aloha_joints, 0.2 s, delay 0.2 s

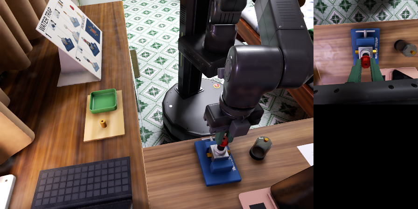R joints 33 49 55 0 76 -17, 553 -402 885, 0 0 -100, 28 96 0, 18. Torso joints 347. Camera 730 -655 1335, -61 26 -75, 45 89 -6
[0.582, 0.863, 0.951, 0.002, 1.329, -0.300, 0.17, 0.347]

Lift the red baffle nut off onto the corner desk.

[0.582, 0.862, 0.953, 0.000, 1.327, -1.138, 0.00, 0.347]
